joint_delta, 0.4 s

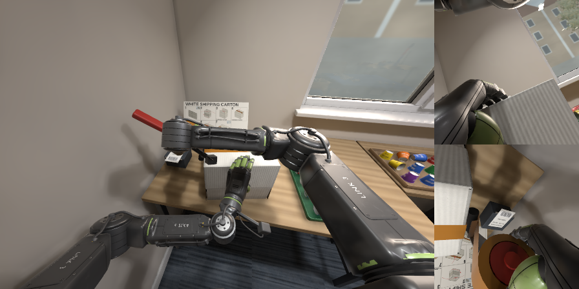R joints 90 6 -82 95 40 -85 -59, 564 66 312, 96 -23 -15, 1 58 -82, 96, tips 19 -8 124, 19 112 121, 3 108 124, -13 104 123, -28 101 104. L joints 51 10 -90 107 -44 -67 98, 461 -157 198, 71 -49 -50, -51 12 -85, 89, tips 15 5 124, 21 -98 125, 4 -100 125, -12 -101 121, -27 -98 105. Torso joints 417. Base. Head -5 38. Camera 107 -4 620, 79 -7 -61, -8 -100 0

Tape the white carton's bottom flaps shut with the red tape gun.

R496501491495496493498492t491521501i501463507m504485502r504492502l500500500 L495500500493518499502484t501500500i499504501m499518500r499518502l500500500 B500500500 E500500
